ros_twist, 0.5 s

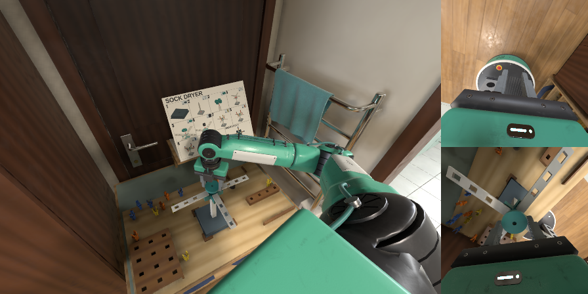R 495 -303 1062, 1 -1 -100, -80 -60 0, 55. L 5 401 704, 0 0 -100, 100 3 0, 30. Base. Head -38 42. Camera 118 -52 1658, 59 -46 -66, -61 -79 0

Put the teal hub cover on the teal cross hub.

right_twist: {linear: {x: -0.001, y: -0.001, z: -0.042}, angular: {x: 0.00, y: 0.00, z: 0.00}}
right_gripper: {position: 0.044}
left_twist: {linear: {x: 0.000, y: 0.000, z: 0.000}, angular: {x: 0.00, y: 0.00, z: 0.00}}
left_gripper: {position: 0.030}
cmd_vel: {linear: {x: 0.000, y: 0.000}, angular: {z: 0.000}}
head: {pan: 0.00, tilt: 0.00}
